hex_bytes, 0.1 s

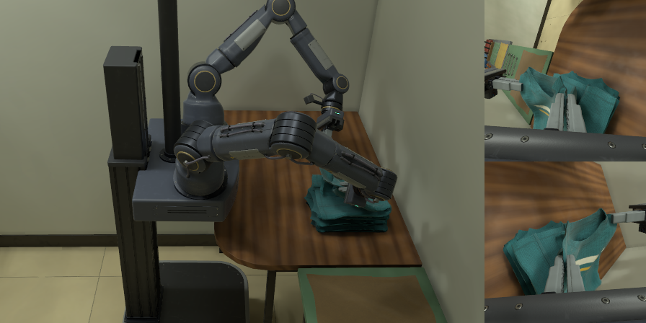R 332 989 1315, -23 62 75, 23 -71 66, 4. L 293 974 1493, -19 62 -76, -26 71 65, 4. Base. Camera 1163, 2 57 82, 100 -3 0

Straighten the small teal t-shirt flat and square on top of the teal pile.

7EA8447CC78C84B865F307ED7AF7B987B852799FFF800800800
